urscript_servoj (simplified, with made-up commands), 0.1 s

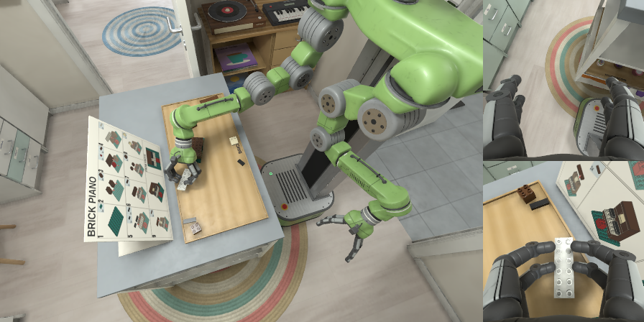R joints -12 19 56 22 57 -87 62, 662 59 50, 29 57 -77, 89 -46 0, 20, tips 18 -18 130, 18 18 130, -18 21 132, -18 -20 132. L joints 100 -62 60 108 75 -123 56, 168 421 -10, 52 16 -84, 27 -96 -2, 126, tips 18 74 147, 18 -74 147, -18 -74 147, -18 74 147. Torso joints 642. Base. Camera 547 442 835, -15 -46 -88, -96 29 1
right: servoj([-0.2127, 0.3377, 0.9704, 0.3888, 0.9892, -1.5103, 1.0831])
right: rq_move(215)
right: set_thumb([0.018, -0.018, 0.130])
right: set_index([0.018, 0.018, 0.130])
right: set_middle([-0.018, 0.021, 0.132])
right: set_ring([-0.018, -0.020, 0.132])
left: servoj([1.7382, -1.0805, 1.0435, 1.8816, 1.3119, -2.1422, 0.9715])
left: rq_move(0)
left: set_thumb([0.018, 0.074, 0.147])
left: set_index([0.018, -0.074, 0.147])
left: set_middle([-0.018, -0.074, 0.147])
left: set_ring([-0.018, 0.074, 0.147])
set_torso([0.642])
set_base([0.000, 0.000, 0.0000])

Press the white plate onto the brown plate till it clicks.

right: servoj([-0.2074, 0.3377, 0.9803, 0.3875, 0.9995, -1.5276, 1.0817])
right: set_middle([-0.018, 0.014, 0.129])
right: set_ring([-0.018, -0.014, 0.129])
set_base([0.000, 0.000, 0.0001])
